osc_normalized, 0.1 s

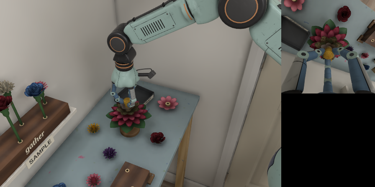R 531 283 158, 1 0 -100, -34 94 0, 20, tips 0 -18 145, 16 11 146, -15 7 146. Base. Camera -55 692 790, 60 -48 -65, -65 -76 -3

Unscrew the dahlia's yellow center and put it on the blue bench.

[-0.004, -0.004, 0.000, -0.005, 0.000, 0.348, 0.62, 0.000, 0.000, 0.000, 0.000, 0.000, 0.000, 0.002, 0.006, 0.000, 0.000, 0.000, 0.000]
